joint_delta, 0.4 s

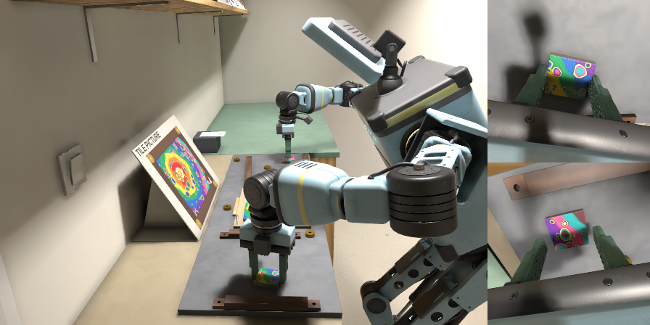R joints 109 84 -77 120 90 -92 -144, 401 -420 57, 0 1 -100, -1 100 1, 63. L joints 139 70 -118 113 -87 79 -64, 452 376 28, 0 0 -100, -96 27 0, 54. Torso joints 376. Base. Camera 410 1130 558, 11 -94 -33, -99 -9 -5

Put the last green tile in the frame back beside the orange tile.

L515501515502515525506490 B500500500
